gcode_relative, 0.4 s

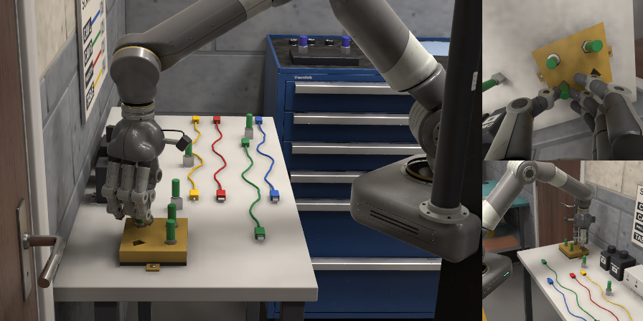R 366 524 920, -2 0 -100, -44 90 1, 11, tips 0 -15 175, 30 28 178, 0 20 176, -30 28 178. Base. Camera -770 1349 1553, 67 -64 -36, -68 -73 3

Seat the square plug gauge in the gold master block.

G91 G1 X0.0 Y0.5 Z3.5 A0.0 B0.0 C0.0 S16.0
M100 (thumb) 0.0 -8.9 1.9
M100 (index) 0.0 3.6 -0.1
M100 (middle) 0.0 11.8 3.0
M100 (ring) 0.0 3.6 -0.1
